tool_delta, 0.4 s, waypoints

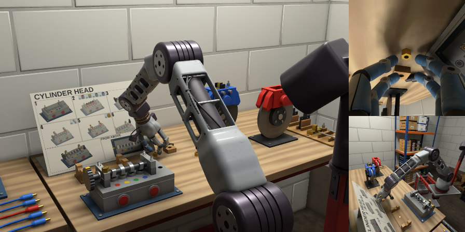R -70 558 1354, 30 88 37, -77 0 64, 29, tips 18 -22 146, 18 22 146, -18 22 146, -18 -22 146. Base. Camera 591, 0 30 95, 100 1 0

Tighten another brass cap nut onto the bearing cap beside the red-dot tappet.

R504500509500500500489t500506500i500494500m500493500r500506500
